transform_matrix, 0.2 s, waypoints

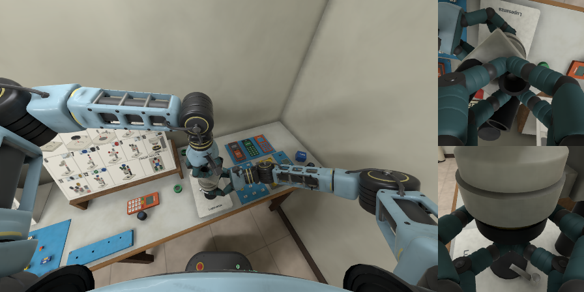R 393 27 904, -10 96 -26, 99 12 4, 63, tips 18 -39 130, 19 40 131, -19 6 124, -19 -5 123. L 372 44 1054, 1 0 -100, -50 87 0, 0, tips 21 2 126, 19 -8 129, -19 -7 129, -19 14 130. Base. Head 0 50. Camera 131 -1 1460, 64 0 -77, 0 -100 0
right matrix: -0.069 0.992 -0.102 0.393 0.250 0.116 0.961 0.027 0.966 0.040 -0.256 0.904; gripper: 0.063; thumb: 0.018 -0.039 0.130; index: 0.019 0.040 0.131; middle: -0.019 0.006 0.124; ring: -0.019 -0.005 0.123
left matrix: -0.866 -0.499 0.013 0.372 -0.499 0.866 0.003 0.044 -0.012 -0.004 -1.000 1.054; gripper: 0.000; thumb: 0.021 0.002 0.126; index: 0.019 -0.008 0.129; middle: -0.019 -0.007 0.129; ring: -0.019 0.014 0.130
base: 0.000 0.000 0.000
head: -0.001 0.872

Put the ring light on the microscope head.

right matrix: -0.067 0.992 -0.103 0.394 0.248 0.117 0.962 0.027 0.966 0.039 -0.254 0.905; gripper: 0.048; thumb: 0.019 -0.001 0.119; index: 0.019 -0.014 0.108; middle: -0.019 -0.012 0.112; ring: -0.019 0.013 0.112
left matrix: -0.866 -0.499 0.015 0.372 -0.500 0.866 0.003 0.044 -0.014 -0.005 -1.000 1.055; gripper: 0.012; thumb: 0.019 0.018 0.130; index: 0.019 -0.016 0.130; middle: -0.019 -0.016 0.130; ring: -0.019 0.016 0.129
head: -0.003 0.871
